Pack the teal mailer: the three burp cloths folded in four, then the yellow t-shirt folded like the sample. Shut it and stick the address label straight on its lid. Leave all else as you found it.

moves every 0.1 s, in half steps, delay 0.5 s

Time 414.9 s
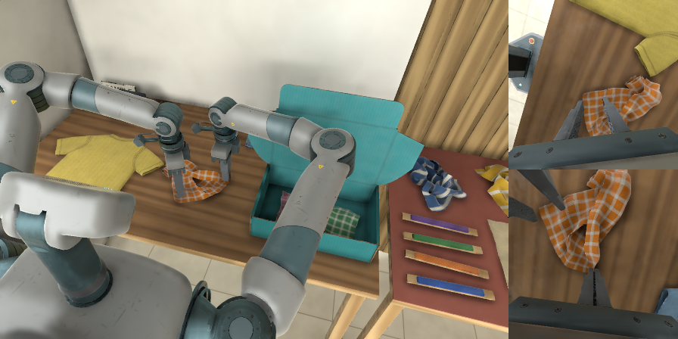C545 R482709447500600501524499597002e547631393 L446703429500600500472500596046e364615428

hold
hold
hold
L500504500
L502508500
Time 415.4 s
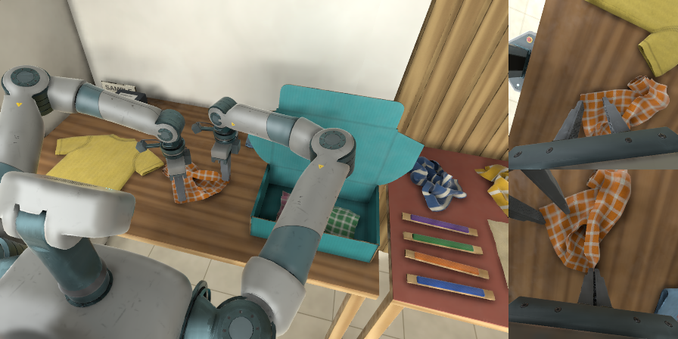C545 R482709447500600501524499597002e547631393 L446709429500600500472500596046e365618430

L502514500
L501514498
L500514498
L500512498500500500493
L500510498
L498508499500500500497
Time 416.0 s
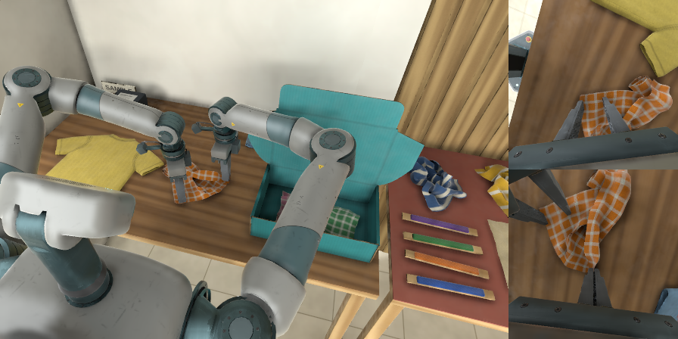C545 R482709447500600501524499597002e547631393 L446711430500600500472500596046e365619430

L498506499
L498506499500500500494
L500504498
L500504498500500500492
hold
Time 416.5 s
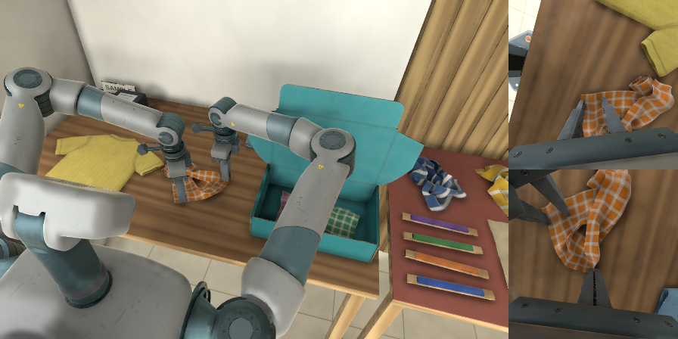C545 R482709447500600501524499597002e547631393 L446711430500600500472500596036e365619430

L500504498500500500493
hold
L500506498500500500497
hold
L499504496500500500494
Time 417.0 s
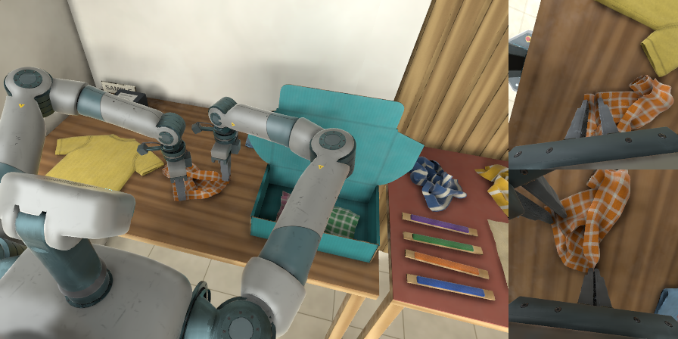C545 R482709447500600501524499597002e547631393 L446711430500600500472500596022e365619430

L500504498500500500494
L499504496500500500495
hold
L499506496
hold
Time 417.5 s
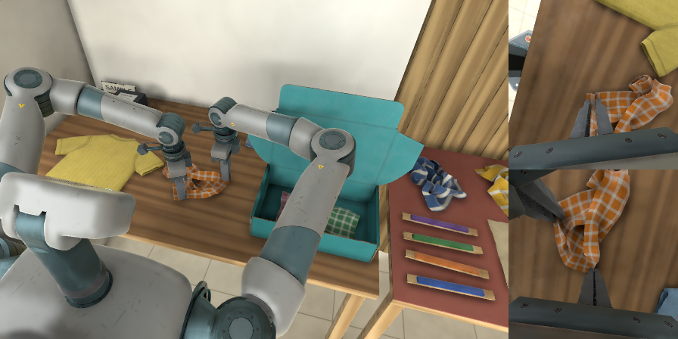C545 R482708447500600501524499597002e547631393 L446711430500600500472500596004e365619430

hold
L499504496
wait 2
R499474496498512500500 L496480499498504500500
R496450493498524500500 L494456501498508500500
R495436489500532500500 L491440506502512500500
R493438487504534499500 L487440507504516499500
R494446485504534499500 L484448512506518499500
R495450487506534501500 L483456516506518501500
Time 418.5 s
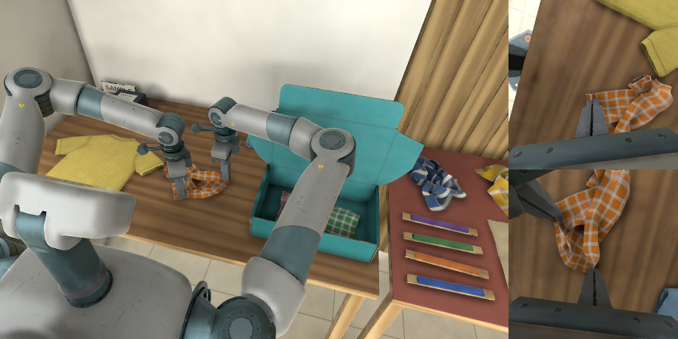C545 R482709447500600501524499597002e547631393 L446711430500600500472500596002e365619430

R495456487504534501500 L482462521506518501500
R495458487506534501500e498464490 L481464521506520501500e477484489
R495458487506536499500 L481464521506520501500
R493458489506536499500 L479464524506520501500
R494458491506534501500 L481462525506518499500
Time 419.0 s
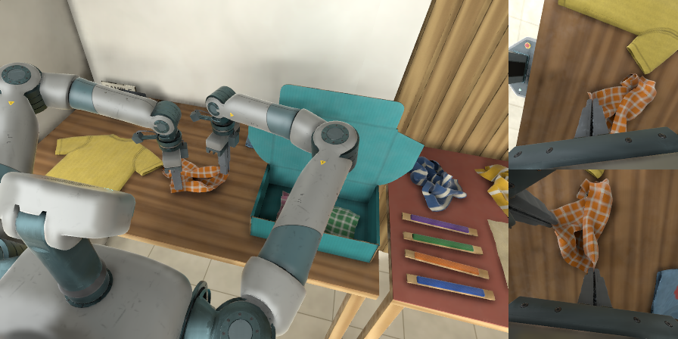C545 R481697445500600502546498589002e547623391 L444701432501600502482499598002e360614428

R495456495506534501500 L482460527506518499500
R497454497507534502500 L484458527506516501500
R498452499507534502500 L485456524508514500500
R498450500507534502500 L488454526508514500500
R497450503507534502500 L488454526508512500500
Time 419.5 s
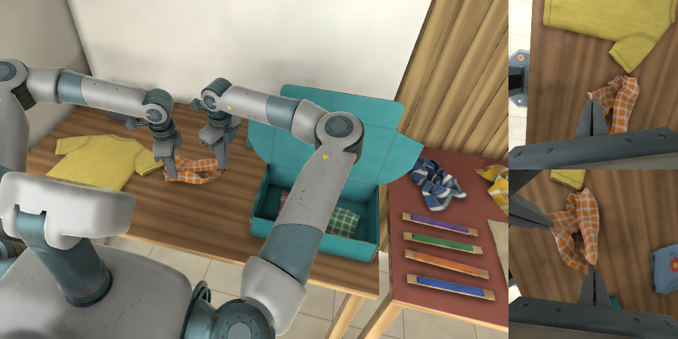C545 R479688443502600506567494574002e547615389 L440693437501600506496494600002e355611425

R497448505509534502500 L489454530508512500500
R498448507509534504500 L487452530508512500500e491484490
R498448509509534504500 L489450531508512500500e493482489
R500446508507536504500 L489448531508512500500
R500446510507536502500 L492448533508512500500
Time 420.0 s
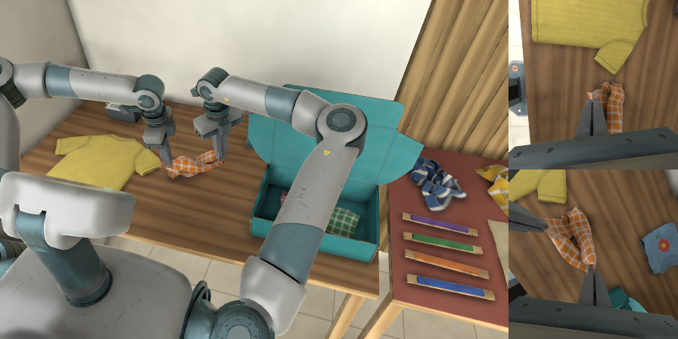C545 R479679443502599511583492555002e546609386 L437685442503599510507489599002e351609423

R499444513509534502500 L492448535508512500500
R499442513509534502500 L492444535508512500500
R501440514509534504500 L494444534508510500500
R502438516509534504500 L495440536506508501500
R503436520508534506500 L497438538506504501500e511480493
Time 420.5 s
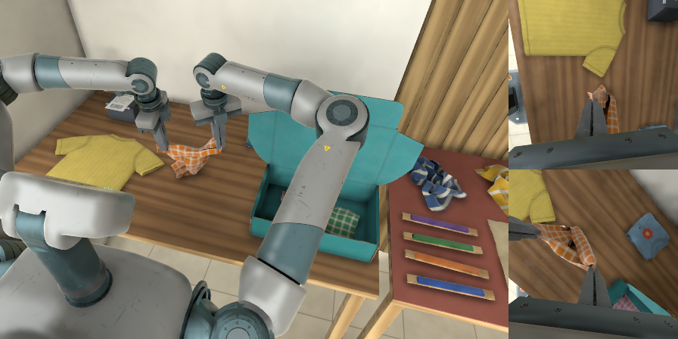C545 R478668445503599516594492532002e544602384 L434675449504599515516484597002e348605420

R502434526508534506500 L498434542506502501500e515478494
R505430530508536506500 L500432543508500500500e519476493
R506428533510536506500 L501430545508500498500e519480495
R507430535510534506500 L500432543e522482497
R504450526 L501450531506500499500
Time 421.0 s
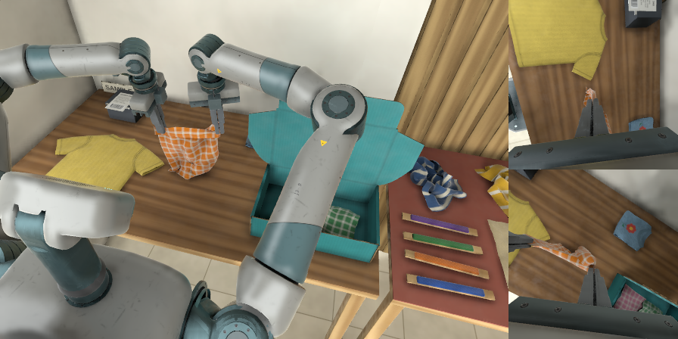C545 R478656448505598520599493508002e540595381 L433663457505598520523480595002e348602419

R503472514504512501500
hold
hold
hold
L500498498
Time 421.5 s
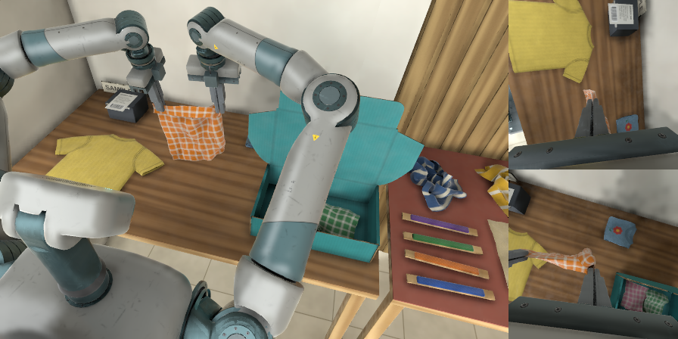C545 R479642456506597524598499482002e534589380 L432649467506597524523476594002e352598417

hold
R503498497
hold
R503500497
hold
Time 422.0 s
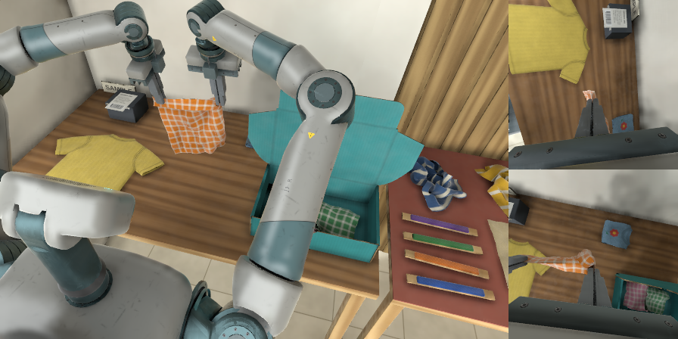C545 R479640457507597525598499479002e534589380 L433647468506597525523474594002e352597417

hold
hold
hold
hold
hold
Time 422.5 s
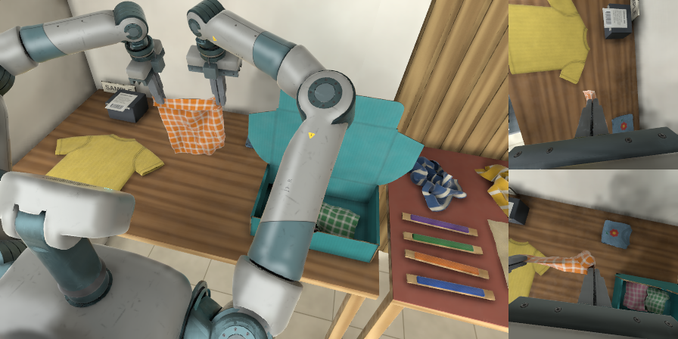C545 R479640457506597525598499479002e534589380 L433647468506597525523474594002e352597417

hold
hold
hold
hold
hold
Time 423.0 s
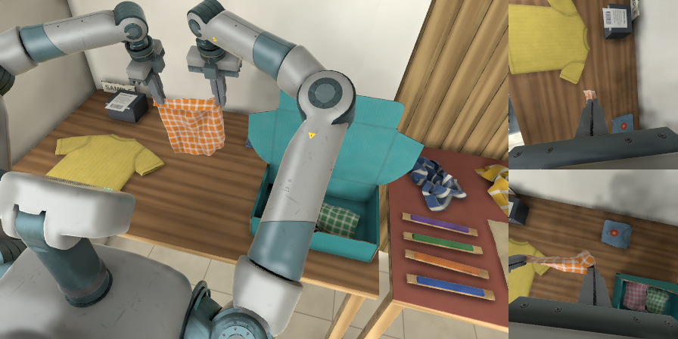C545 R479640457506597525598499479002e534589380 L433647468506597525523474594002e352597417

hold
hold
hold
hold
R511504503501514504500 L511504502
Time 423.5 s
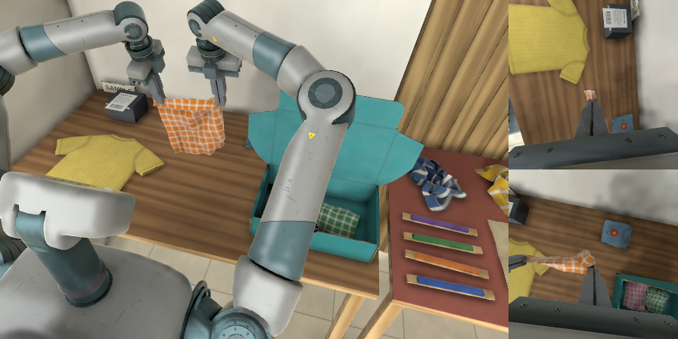C545 R479640457506597525598499479002e534589380 L433647468506597525523474594002e352597417

R520510507499526506500 L520510507
R528516512500536510500e508506500 L527514510
R527518510502538510500 L528516512
R524518506502540510500 L522516507
R519518502502540510500 L517518504500500500500
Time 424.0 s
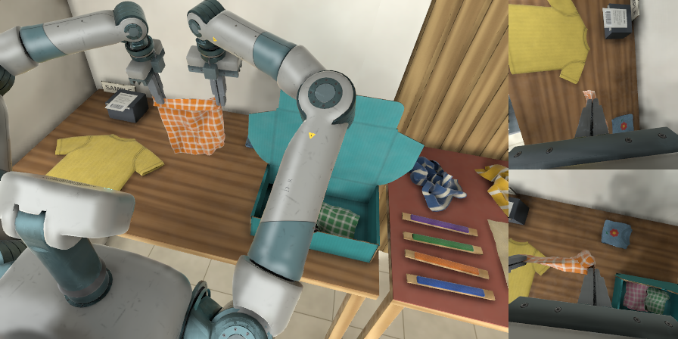C545 R479640457506597525598499479002e534589380 L433647468506597525523474594002e352597417

R515520501502540510500 L511518502
R510522500502538510500 L509520502
R505522497502536510500 L504520499
R502520493502536510500 L501522494
R499522488504534507500 L495522489
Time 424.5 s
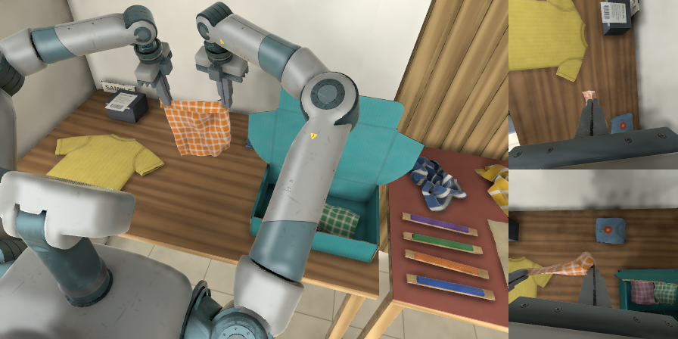C545 R484644459506597524589506455002e536589379 L438651470506597525523474594002e357599420

R496522484504534507500 L495524487
R495526481502534508500 L492526483
R492528475502534508500 L491528480e490508500
R489536466502534508500 L487532472e481508498
R485540456502536508500 L485538463
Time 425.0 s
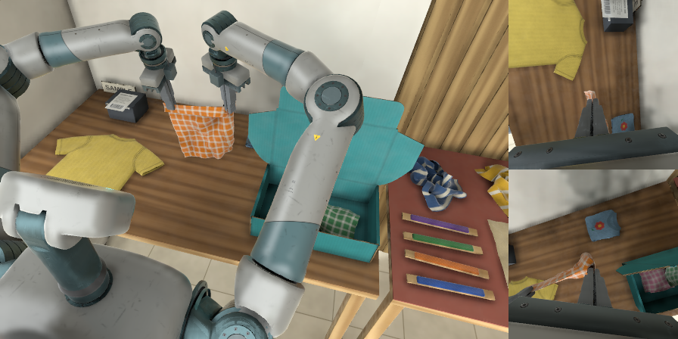C545 R485649459505597524573513433002e538590379 L439656471507597525523475594002e357601421

R481546447502536510500 L480542453
R477548442500536510500 L477548448
R479550439499528506500 L477548448
R479548441499520504500 L477546448499500502500
R480548443497512503500 L479544449497500503500
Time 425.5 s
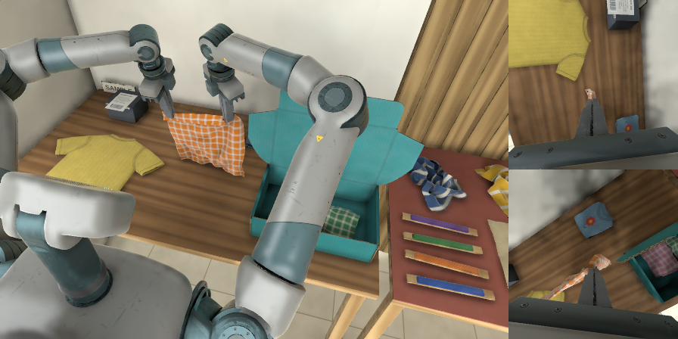C545 R483655455506597525554518418002e540590377 L437662467506597525523474594002e353603420

R482546445497508503500 L478542452e479512497
R482548445497506503500e499502502 L478542454496500501500
R482548445496506501500 L480540453496500501500
R480548445496508501500 L480542451496500501500
R480548445496508501500 L480542451496500501500
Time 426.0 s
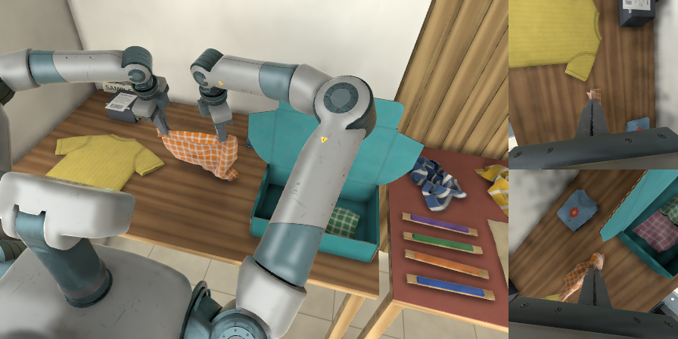C545 R479666443506597525535521409002e542589376 L433672457506597525523474594002e346606420

R480552443496506501500 L479546449495500503500
R481554439494502501500 L479548448495500503500
R480558435492500502500 L478550444492500502500
R480558435492500502500 L477552442492500502500
R479560433492500502500 L479552441492500502500e484520502
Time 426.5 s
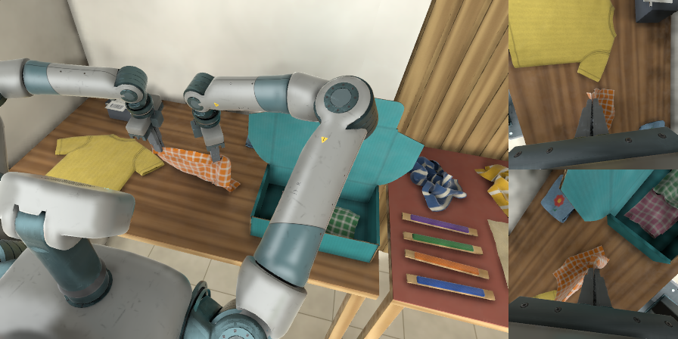C545 R474676433505597522529520407002e542589376 L429681447506597522523477594002e341609419

R479560433492500500500 L479552441493500504500
R482556434492500500500 L480546445493500504500
R482552436492500500500 L481542447492500502500
R485546438490500502500 L484538450490500502500
R485542440490500502500 L484534452490500502500
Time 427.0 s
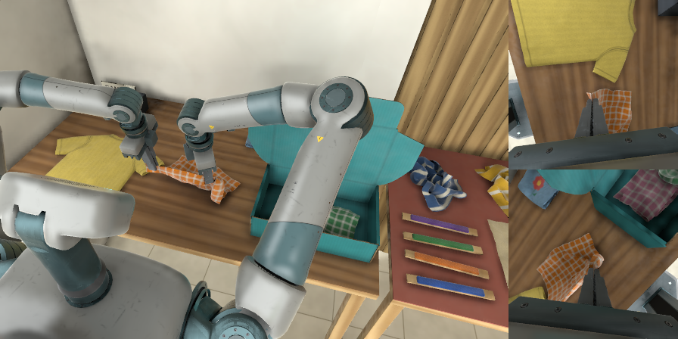C545 R470688420504598518527517405002e541591379 L425692437505598518523481595002e338614420

R486538442490500502500e487516515 L485528454491500504500
R486534444490498500500e485514516 L486524458491500504500
R487532448488498501500e488516517 L487524462491500504500
R491528455488500501500 L490522467488500503500
R496528466486500501500 L494522475486500503500
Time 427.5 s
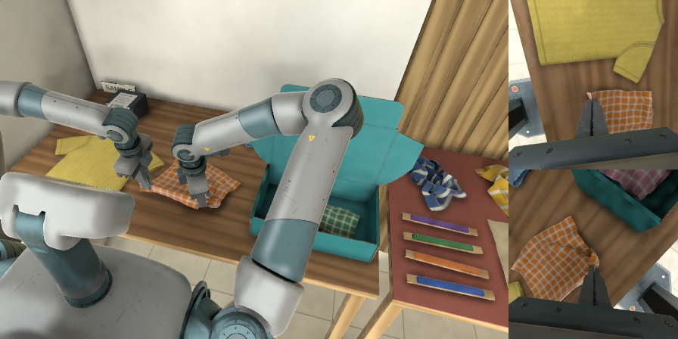C545 R465699408503599513527512404002e538595383 L421701426504599513524487596002e336618420

R498524474486500503500 L495520481486500503500
R500516484488500503500 L497514488488500503500
hold
hold
L498498499500500502500
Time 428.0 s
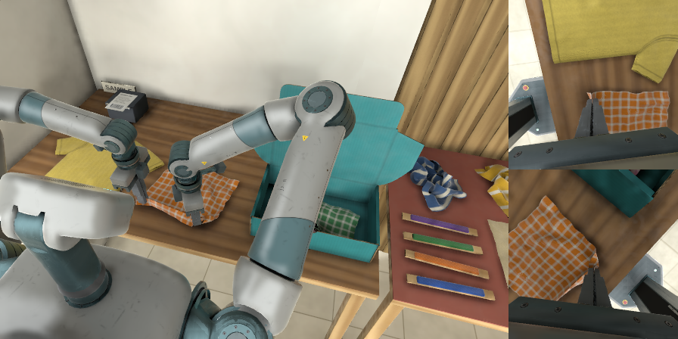C545 R462706398501600506527505404002e535598386 L419707418502600505524494597002e336621421

hold
hold
R499502502499498496500
R495504505499498494516
hold
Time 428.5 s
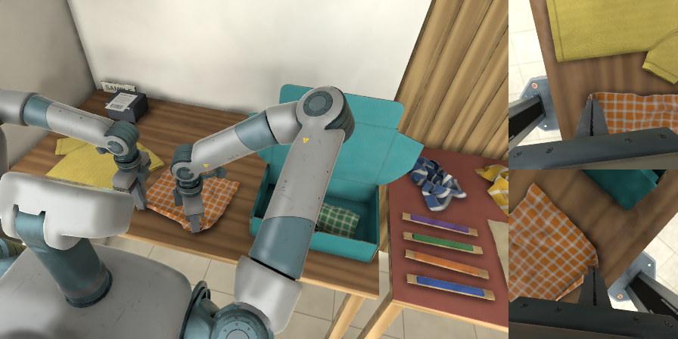C545 R462709395499600500527500404002e537601387 L419710416501600499524501597002e336623422

L500498500
hold
R500498498500498500518
hold
hold
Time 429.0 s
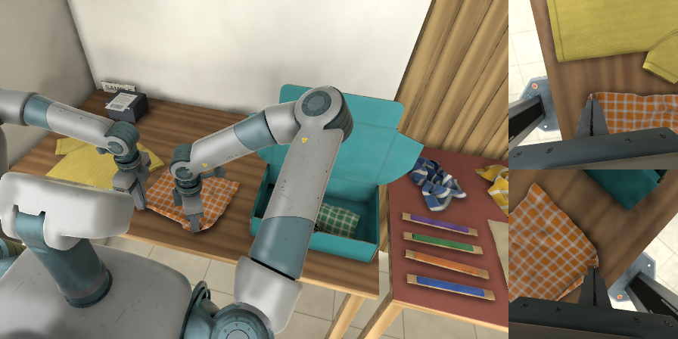C545 R461710396500600500528499404018e535601388 L418710416500600499524501597002e336623422

hold
R501498496
L501504498
L501508498
hold
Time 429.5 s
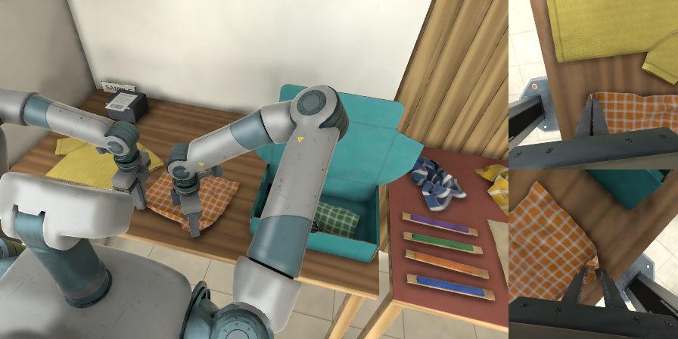C545 R461710396501600499528499404036e534601388 L418710416500600499524501597002e336623422

L501500498500500500510
L499496494500500500508
L497496488500500500516
L496498484
L498498484500500500510
L498498484
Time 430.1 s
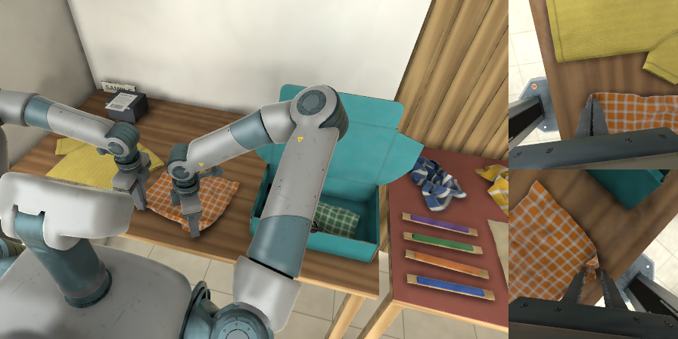C545 R461710396501600499528499404036e534601388 L418711416500600499524501597002e336623422

L498498484500500500510
L498500482
L498502484500500500510
L498502484
L498502484
